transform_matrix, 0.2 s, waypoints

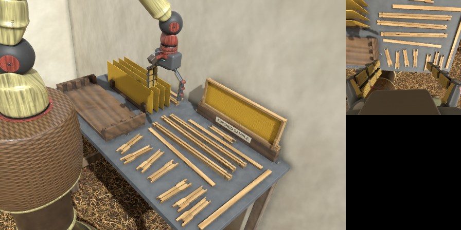R 464 -268 312, 0 0 -100, 0 -100 0, 132. Base. Camera -273 -904 895, 64 51 -58, 66 -74 8
matrix: 1.000 0.000 -0.002 0.464 0.000 -1.000 0.001 -0.268 -0.002 -0.001 -1.000 0.312; gripper: 0.132
base: 0.000 0.000 0.000

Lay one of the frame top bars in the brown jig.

matrix: 1.000 0.000 -0.002 0.464 0.000 -1.000 0.002 -0.268 -0.002 -0.002 -1.000 0.307
